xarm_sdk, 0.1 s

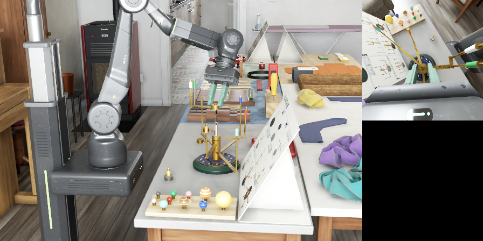R 468 -73 1001, -21 -45 -87, -91 41 1, 27. Camera 566 -1750 1435, -12 95 -28, 99 12 -2
arm.set_servo_cartesian([468.2, -72.9, 1001.5, 179.6, -30.0, -114.1])
arm.set_gripper_position(210)

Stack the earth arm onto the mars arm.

arm.set_servo_cartesian([471.4, -86.6, 977.0, 179.6, -30.0, -110.1])
arm.set_gripper_position(113)
